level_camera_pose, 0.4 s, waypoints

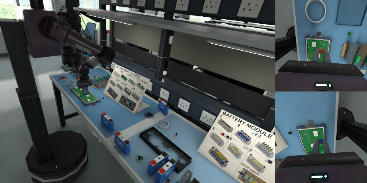R -369 664 1113, -5 100 6, -76 0 -65, 12. L -499 649 1354, -4 100 4, 76 0 65, 12. Base. Camera 764, 4 48 88, 100 -9 0
R408666528495600506424500435012 L375662588496600504576500565012 B500500500

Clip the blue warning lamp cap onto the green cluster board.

R394670544481596522425500434007 L377673591491599510576500565000
